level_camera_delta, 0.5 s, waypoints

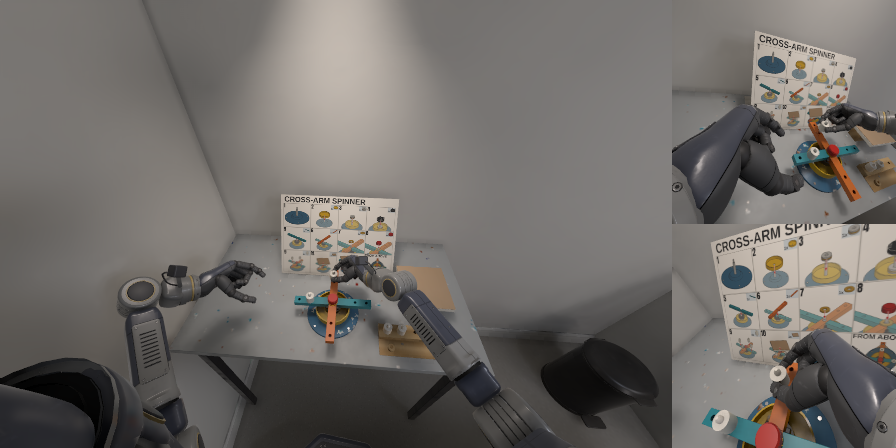R -3 601 444, -76 65 5, 8 2 100, 9, tips 16 31 124, 17 64 125, 7 45 63, -10 42 56, -22 41 51. L -214 517 347, 81 59 -5, -7 0 -100, 41, tips 15 -8 125, 15 -85 126, 6 -43 74, -10 -41 66, -21 -39 60. Base. Camera 710, 0 65 76, 100 0 0

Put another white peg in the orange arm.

R502500499500500500491t503528489i503471487m500500500r500500500l501500500 L500500500t500500500i500500500m500500500r500500500l500500500 B500500500
